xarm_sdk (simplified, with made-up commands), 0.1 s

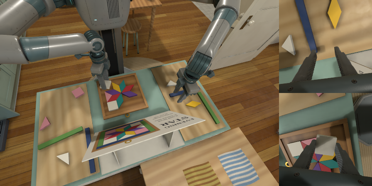R 450 -102 76, 11 -1 -99, -91 40 -11, 52. L 644 262 75, -1 -1 -100, 100 -10 -1, 50. Base. Camera 903 -82 701, -47 20 -86, 31 95 5
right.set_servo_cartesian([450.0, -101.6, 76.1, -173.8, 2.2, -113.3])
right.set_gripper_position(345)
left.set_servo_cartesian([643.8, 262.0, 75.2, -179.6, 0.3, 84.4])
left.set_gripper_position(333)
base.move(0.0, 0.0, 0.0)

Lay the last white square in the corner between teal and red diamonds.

right.set_servo_cartesian([441.4, -29.2, 74.7, -171.9, 1.6, -101.8])
right.set_gripper_position(279)
left.set_servo_cartesian([667.8, 315.8, 74.3, -179.8, 0.0, 93.4])
